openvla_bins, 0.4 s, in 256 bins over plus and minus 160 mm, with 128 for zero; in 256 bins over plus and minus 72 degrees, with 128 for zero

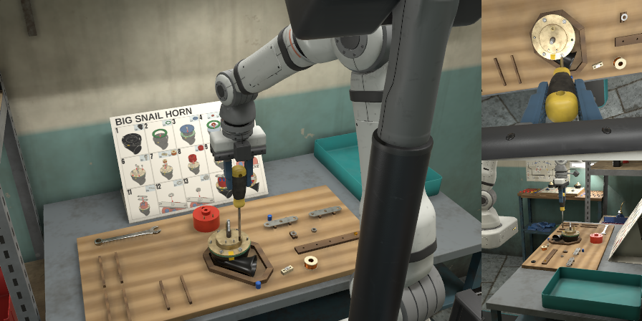R -5 46 1095, 1 86 51, 96 -15 23, 31. Base. Camera 1704, -1 -87 -50

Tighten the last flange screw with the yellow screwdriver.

128 131 129 128 156 144 50 128 128 128
